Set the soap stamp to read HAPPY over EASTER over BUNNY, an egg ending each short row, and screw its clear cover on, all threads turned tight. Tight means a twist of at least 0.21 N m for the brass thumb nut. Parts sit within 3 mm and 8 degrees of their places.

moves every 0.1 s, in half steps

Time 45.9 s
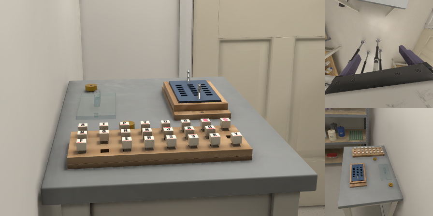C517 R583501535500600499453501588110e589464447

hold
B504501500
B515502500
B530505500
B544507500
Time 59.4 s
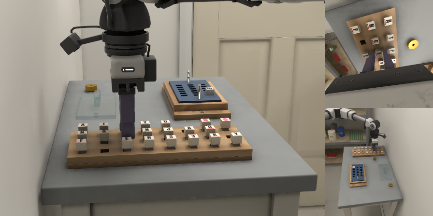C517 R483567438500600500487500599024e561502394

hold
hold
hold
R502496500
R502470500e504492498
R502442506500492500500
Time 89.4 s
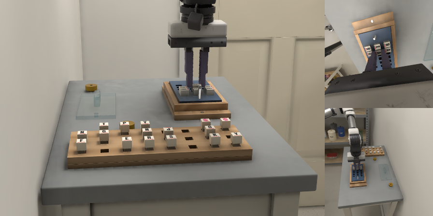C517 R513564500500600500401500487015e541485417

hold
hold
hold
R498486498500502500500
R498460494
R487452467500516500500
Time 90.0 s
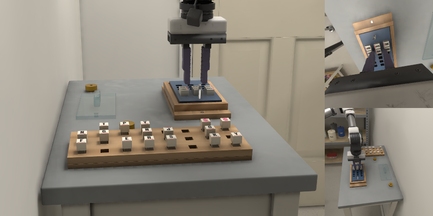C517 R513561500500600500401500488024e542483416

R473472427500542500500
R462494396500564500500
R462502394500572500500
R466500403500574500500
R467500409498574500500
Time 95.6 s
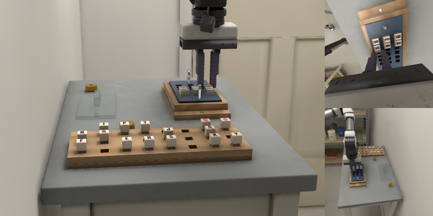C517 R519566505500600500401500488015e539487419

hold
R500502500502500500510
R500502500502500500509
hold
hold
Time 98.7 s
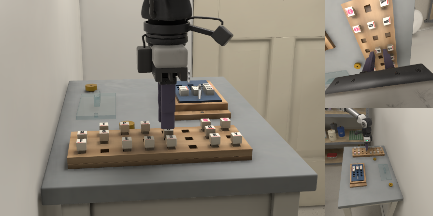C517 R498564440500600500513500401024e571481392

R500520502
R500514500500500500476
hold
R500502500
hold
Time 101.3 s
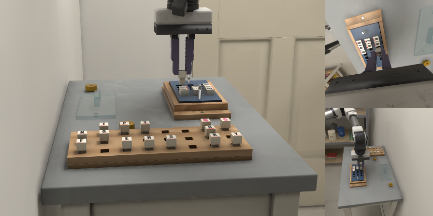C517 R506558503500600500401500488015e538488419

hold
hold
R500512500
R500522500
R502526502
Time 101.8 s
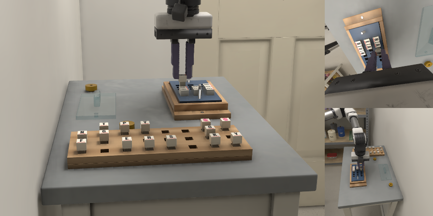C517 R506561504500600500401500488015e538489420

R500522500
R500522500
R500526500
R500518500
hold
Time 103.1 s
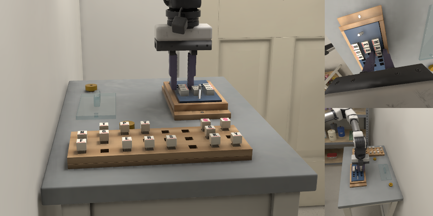C517 R507566504500600500401500488024e537492420

R500450500
R497442470500514500500
R493466420500538500500
R491492380500560500500
R489500371500572500500
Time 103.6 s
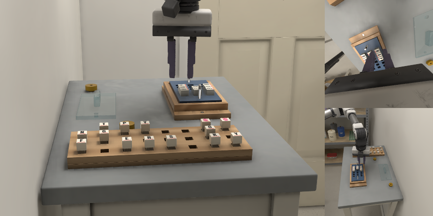C517 R505558490500600500401500511024e546489409

R491500380500576500500e571522427
R490500388498576500500e566526436
R490502392498578500500e564520446
R490502392498578500500e564516452
R492500390500578500500
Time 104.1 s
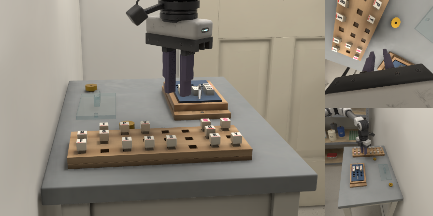C517 R503558461500600500429500571024e563494393

R492500386498578500500
R490502386498572500500
R490508392498564500500
R493518414500548500500
R496528448500532500500
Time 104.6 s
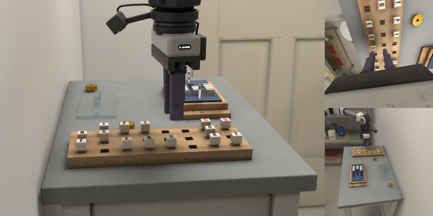C517 R501559436500600500477500597024e578498386

R499528478498518500500
hold
R500504500
hold
hold
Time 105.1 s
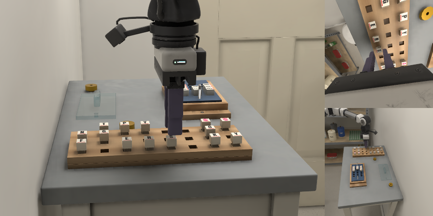C517 R501563431500600500488500599024e578500385

R500508502
R500516502
R500518502
R500514500500500500476
R500508500
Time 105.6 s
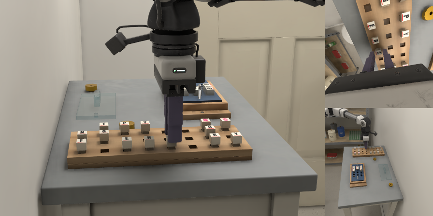C517 R501566431500600500487500599024e578502385

hold
hold
hold
hold
R500494500
R500468500500498500500
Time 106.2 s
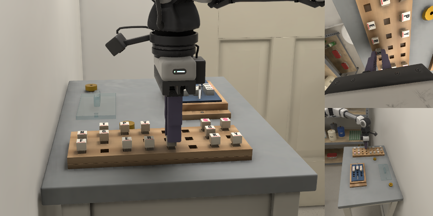C517 R501566431500600500487500599015e578502385

R502438508500492500500
R508426544500470500500
R515434589502446500500
R518460617502430500500
R519484623502424500500
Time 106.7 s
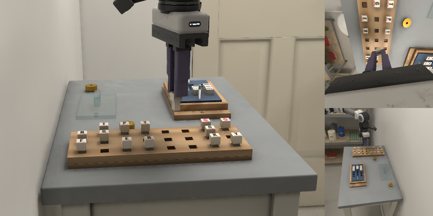C517 R503551446500600500456500590015e573492388

R521498621502422500500
R521500619502420498500
R519500619502420498500
R519500619500420500500
R519500623502420500500
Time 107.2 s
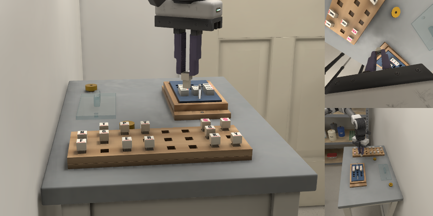C517 R508551477500600500409500541015e556485401

R521500627502422500500
R519504623502432500500
R518512607500446500500
R512526564502466500500
R505536526502484500500
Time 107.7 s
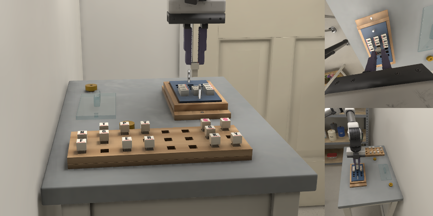C517 R513554504500600499401500490015e541481419

R500526504
hold
hold
R500500498
R500504498
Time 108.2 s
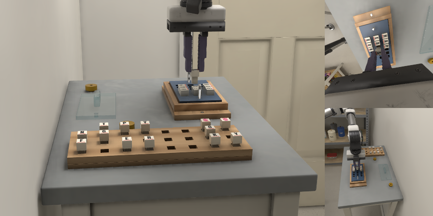C517 R513557504500600500401500488015e540483419

R500514498
R500522498
R502524498
R500522500
R500518500
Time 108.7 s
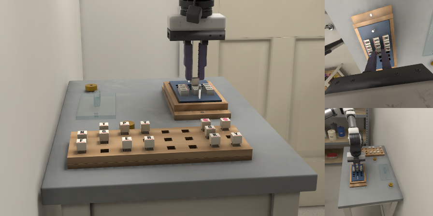C517 R513562504500600500401500488015e539485419

R500516500
R500510500
hold
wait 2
R500500500500500500510
R500500500500500500509
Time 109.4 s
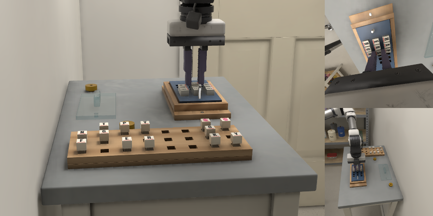C517 R513564504500600500401500488015e539486419

hold
hold
R500482498
R498450498
R481442471500514500500
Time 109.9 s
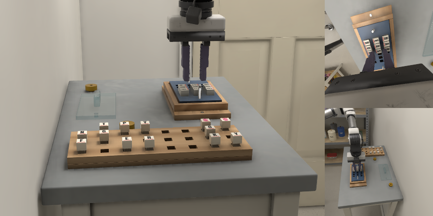C517 R513560504500600500401500488024e540484419

R451466426498536500500
R426494391498558500500
R418502381500570500500
R420502385500576500500
R424500389500580500500
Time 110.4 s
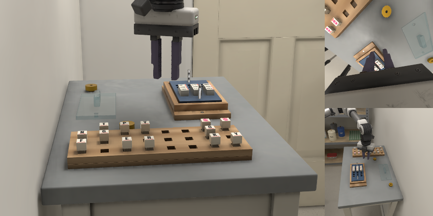C517 R496555480500600501407500536024e549488406

R426502391498582502500
R426502391498582502500
R426502391498580502500
R422500389498580500500
R424506391498574500500
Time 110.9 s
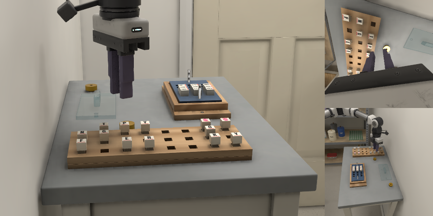C517 R479556455500600501446500584024e553494402

R432518401498564500500
R451530428498546502500
R471540461498530502500
R489534486500516502500
R496518498
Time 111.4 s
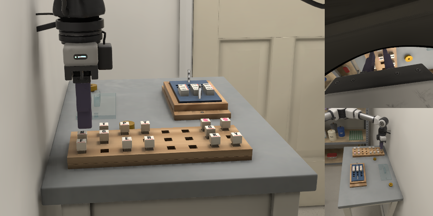C517 R466562436500600500487500599024e550500403

hold
R500500500498500500500
hold
R500504502
R498514502
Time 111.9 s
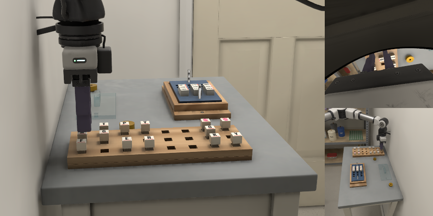C517 R466563436500600500488500599024e550500403

R498520504
R498518502
R500510502500500500476
R500504500
R500502500
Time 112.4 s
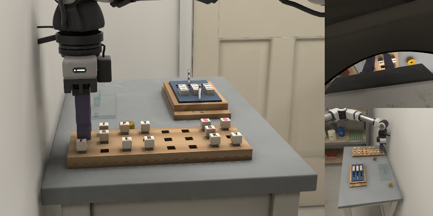C517 R466567436500600500487500599024e550502403

hold
hold
hold
R500484500
R500456500500498500500
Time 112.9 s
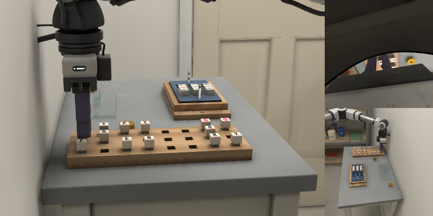C517 R466565436500600500487500599015e550502403

R513432519500486500500
R536426549500470500500
R557444580500454500500
R570472599502442500500
R578492609502434500500
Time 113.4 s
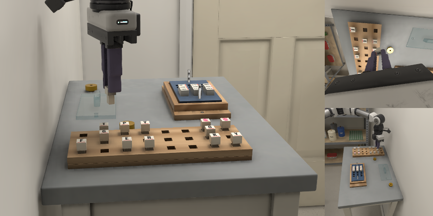C517 R478552453499600500454500589015e553492402

R580500611502430498500
R580500611502428498500
R580500611502426498500
R580500611502426500500
R580500611502426500500
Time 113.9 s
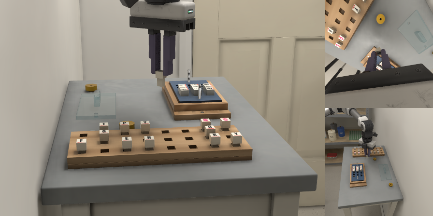C517 R498552481500600500410500543015e550486406

R580500611502428500500
R580500611502432498500
R576504605502442498500
R567510591500452498500
R548520566500466500500
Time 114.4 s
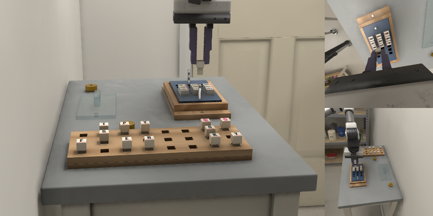C517 R517554506500600499400500494015e541479419

R525530535502480500500
R508530512502492500500
hold
R500504500
R500500500
hold
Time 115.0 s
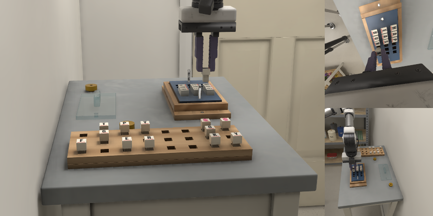C517 R519558509500600500401500488015e539480423

R500506498
R500518498
R500524498
R500524500
R500522500
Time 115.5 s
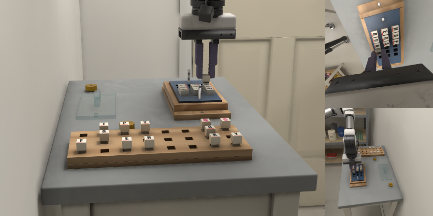C517 R519562509500600500401500488015e538482423

R500524500
R500522500
R500514500
hold
hold
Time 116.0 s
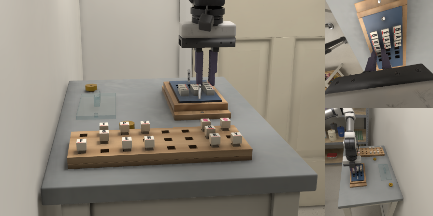C517 R519566509500600500401500488015e537484423

R500502500500500500510
R500502500500500500509
hold
hold
hold
hold
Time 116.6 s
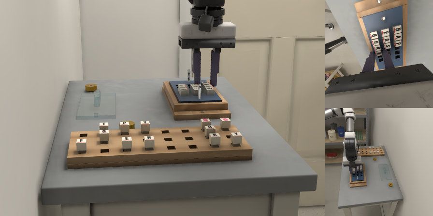C517 R519566509500600500401500488024e537484423

R500482500
R500452500
R485444475500514500500
R459466430500538500500
R438490398500560500500
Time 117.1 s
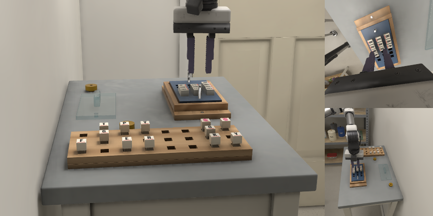C517 R514558500500600500400500505024e541481418

R434500389500572500500
R438502398498576500500
R442502404498576500500
R443500408498578500500
R445500408500578502500
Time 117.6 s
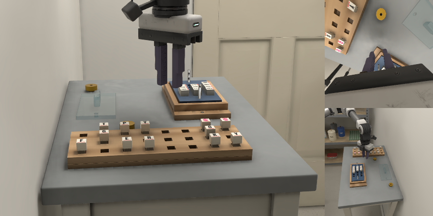C517 R498558475501600500425500566024e552488404

R443500408500578502500
R442502404498578500500
R442504404498572500500
R444508406498564500500
R457516424498550502500
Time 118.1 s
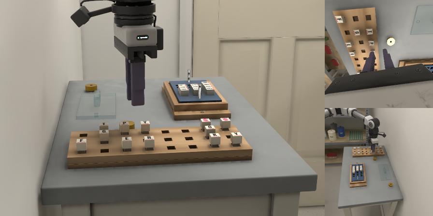C517 R484558451501600500476500597024e557494398

R474528455500532502500
R489528482500518500500
hold
hold
R500500502
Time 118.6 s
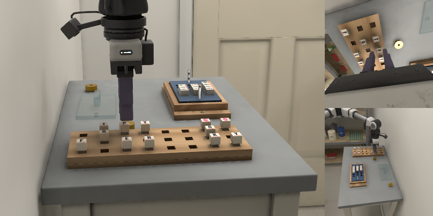C517 R482563447500600500488500599024e557497398

hold
R500506500
R502516500
R502522502
R500520502
R500514500500500502476
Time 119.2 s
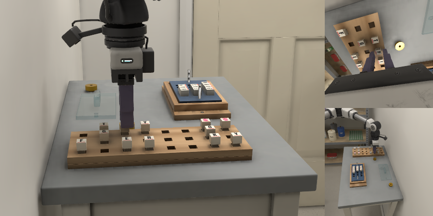C517 R482566447500600500488500599024e557499398

hold
R500502500500500500500
hold
R500500500
hold
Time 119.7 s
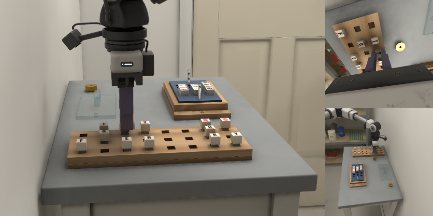C517 R482567447500600500488500599015e557499397

hold
hold
R500484500500498500500
R500454500500496500500
R507432520500482500500
R522426557500456500500
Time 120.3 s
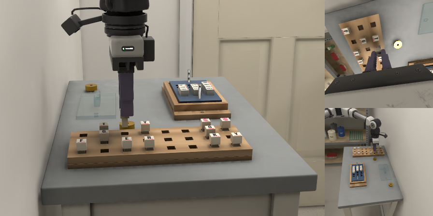C517 R482559448500600500482500598015e557495398

R535444587500436500500
R540472600500426500500
R540494602502424498500
R538500598502422500500
R538500596502422500500
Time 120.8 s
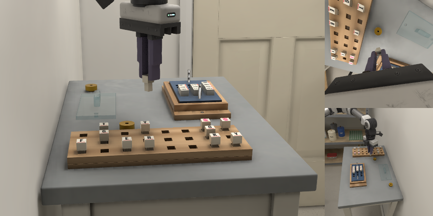C517 R492552472500600500428500570015e551486405

R538500594502422500500
R538500598502422498500
R540500602502422498500
R542502604500428500500
R540508600500436500500
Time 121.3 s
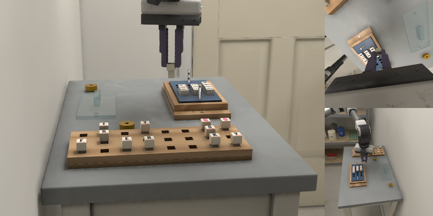C517 R501552495500600500401500516015e542480417

R531518577502454500500
R517532539502474500500
R506532510
hold
hold
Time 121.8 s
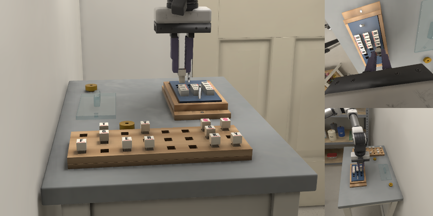C517 R506558507500600500401500488015e537481424

R498500500
hold
R498506500
R498518500
R498524502
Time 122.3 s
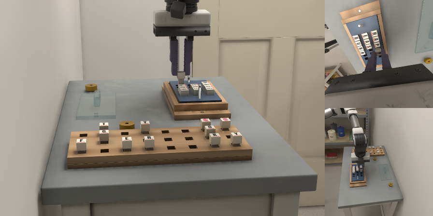C517 R506560507500600500401500488015e537482424

R498524500
R500522500
R502524500
R500528500
hold
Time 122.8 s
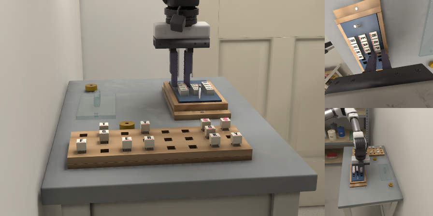C517 R506566507500600500401500488015e536485425

hold
R500502500500500500510
R500502500500500500509
hold
hold
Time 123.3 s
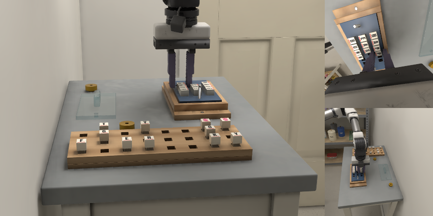C517 R506566507500600500401500488024e536485425

R500494500
R500468500
R494442492500504500500
R474452453500526500500
R453478410500550500500
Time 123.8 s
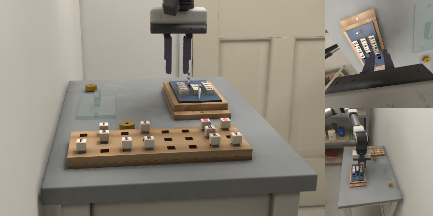C517 R503558502500600500400500500024e538481422

R444498392500568500500
R444502394498574500500
R450502404498576500500
R452500406498576500500
R451500408500578500500
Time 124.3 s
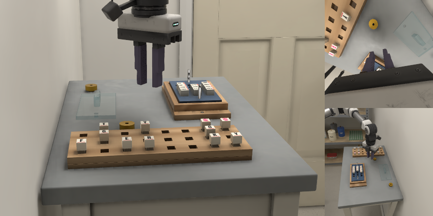C517 R489558476500600500420500560024e547487409

R451500408498578500500
R452502406498576502500
R450502404498576502500
R452506406500568500500
R455512414500558500500
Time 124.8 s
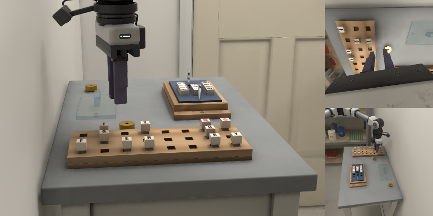C517 R477558452500600501471500596024e552493403

R468524439498542500500
R483530467498526500500
R494522490
R498508498500504502500
hold
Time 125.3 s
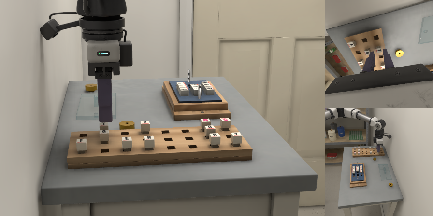C517 R473563446500600500488500599024e552497402

hold
R500508502
R500516502
R500518502
R500514502500500500476
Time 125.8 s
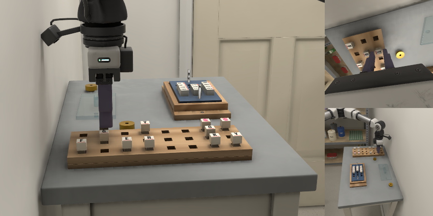C517 R473565446500600500488500599024e552498402

hold
R500502500
hold
hold
hold
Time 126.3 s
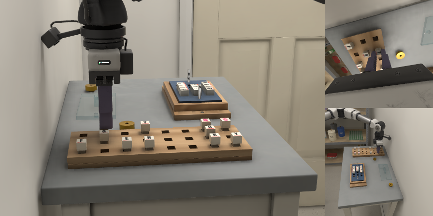C517 R473566446500600500488500599015e552498402

R500494500
R500468502500498500500
R504438508500490500500
R525426539500470500500
R547434574500446500500
